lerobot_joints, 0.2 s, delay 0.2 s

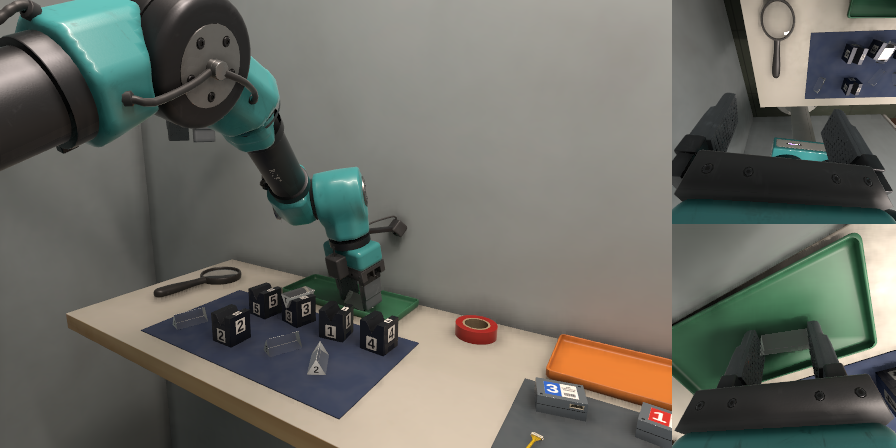R joints -19 66 69 -35 44 46, 804 -7 21, 23 -1 -97, -6 -100 0, 49. L joints -10 28 86 -21 71 18, 642 273 298, 0 0 -100, 0 -100 0, 94. Camera 270 -516 316, 67 71 -22, 73 -68 0
{"right_j1.pos": -19.3, "right_j2.pos": 66.3, "right_j3.pos": 68.7, "right_j4.pos": -35.3, "right_j5.pos": 44.0, "right_j6.pos": 45.7, "right_grip.pos": 52, "left_j1.pos": -10.0, "left_j2.pos": 27.9, "left_j3.pos": 86.2, "left_j4.pos": -20.8, "left_j5.pos": 70.6, "left_j6.pos": 17.7, "left_grip.pos": 100}

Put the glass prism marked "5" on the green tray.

{"right_j1.pos": -19.3, "right_j2.pos": 66.4, "right_j3.pos": 68.8, "right_j4.pos": -35.4, "right_j5.pos": 43.9, "right_j6.pos": 45.8, "right_grip.pos": 64, "left_j1.pos": -10.0, "left_j2.pos": 27.9, "left_j3.pos": 86.2, "left_j4.pos": -20.8, "left_j5.pos": 70.6, "left_j6.pos": 17.7, "left_grip.pos": 100}
